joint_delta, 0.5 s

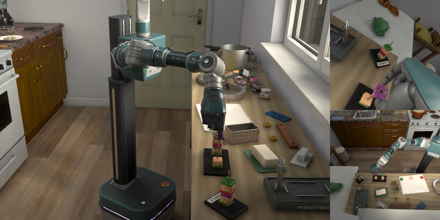R joints 112 40 -121 43 82 -69 68, 720 -475 998, 9 5 -99, 47 -88 0, 19, tips 15 23 124, 15 68 125, 7 45 63, -10 43 56, -22 42 51. Torso joints 586. Base. Camera 1142 -1425 1500, -51 77 -38, 83 56 1

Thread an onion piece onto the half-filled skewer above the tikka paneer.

R504496504491501492491501t500501500i500503500m500499509r500498508l500498505 B500500500
